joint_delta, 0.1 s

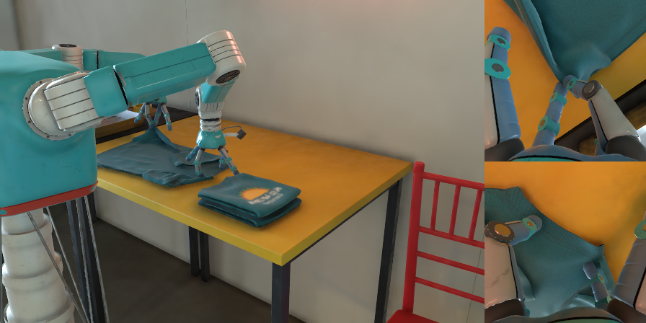R joints 101 41 -110 90 -74 58 56, 493 -152 14, 0 1 -100, -100 -10 0, 71, tips 0 -42 123, 96 0 108, 0 42 123, -96 0 109. L joints 82 41 -75 58 -82 93 -134, 562 239 57, -19 -4 -98, -96 -21 19, 0, tips 0 6 125, 76 0 122, 0 -5 127, -81 0 120. Torso joints 376. Base. Camera -354 -1146 534, 65 67 -36, 71 -70 -1

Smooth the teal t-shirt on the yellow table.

R499500498502496496503501t500501500i501500500m500500501r500500500 L497546499607472462566500t500487492i500500500m500521489r497500498 B500500500
